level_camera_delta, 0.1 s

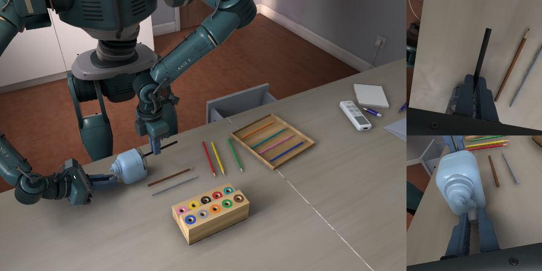R -258 734 662, 76 42 50, 54 2 -84, 13. L -139 695 751, 1 100 0, 55 -1 -84, 5. Base. Camera 762, 0 65 76, 100 0 0

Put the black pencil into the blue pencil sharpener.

R501500501500500500499 L500500500500500500495 B500500500
